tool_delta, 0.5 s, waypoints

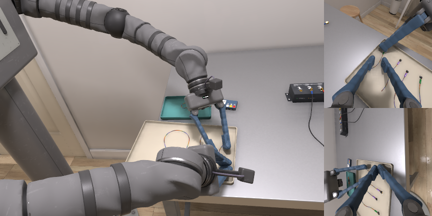R 80 525 398, 43 71 56, -1 63 -78, 0. L 79 522 463, 19 70 -68, -96 0 -27, 21. Camera 548, -10 61 78, 99 15 0

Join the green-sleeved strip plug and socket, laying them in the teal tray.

R500504499500500500500 L499501503
